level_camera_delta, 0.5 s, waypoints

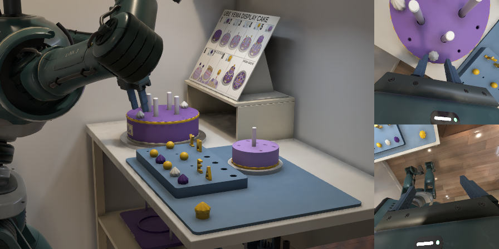R -102 182 1153, 0 100 0, 36 0 -93, 110. L -154 425 1841, 18 97 18, 69 1 -72, 41. Base. Camera 557, 0 26 97, 100 1 0

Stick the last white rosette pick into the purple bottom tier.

R500500500 L542485366500500500500
